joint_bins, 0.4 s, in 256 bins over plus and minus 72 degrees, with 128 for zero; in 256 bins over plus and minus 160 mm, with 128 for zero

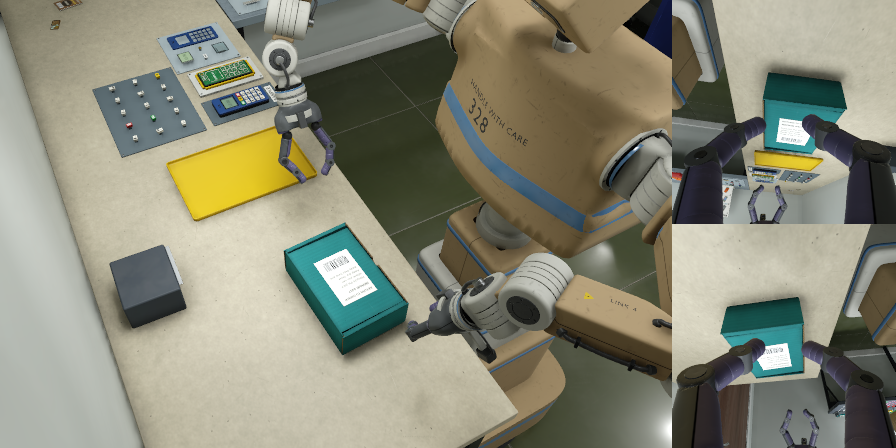R joints 120 50 -126 112 -43 26 -15, 371 -209 166, -2 50 -87, -99 10 9, 32, tips 0 -25 146, 0 24 147. L joints 103 52 -100 120 -57 15 -5, 354 177 166, 2 -50 -87, 98 19 -9, 32, tips 0 25 146, 0 -24 147. Torso joints 494. Base. Camera 744 556 1053, -31 -55 -78, -88 47 2

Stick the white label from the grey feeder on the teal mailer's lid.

done
